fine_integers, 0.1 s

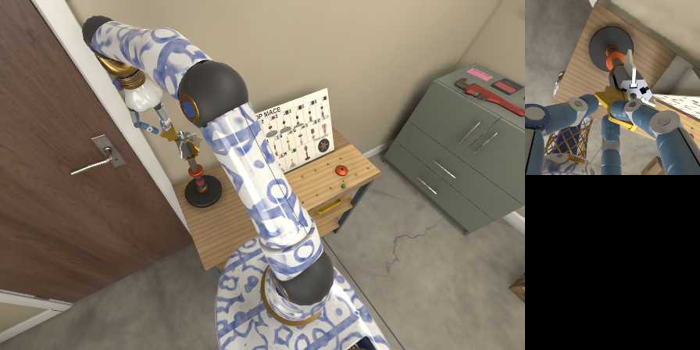R 592 129 402, 1 -11 -99, 0 -99 11, 10, tips 0 -24 146, 7 2 147, -8 2 147. Base. Head -29 54. Camera 4 116 867, 51 -28 -81, -48 -88 0
59163,12865,40203,30294,-38,169,1041,0,-2367,14643,750,227,14659,-777,237,14654,0,0,0,-4993,9481

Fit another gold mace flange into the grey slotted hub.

59357,12817,39731,30288,-50,199,1505,0,-2340,14649,-1059,-12,13701,1181,29,13636,0,4,1,-4977,9464
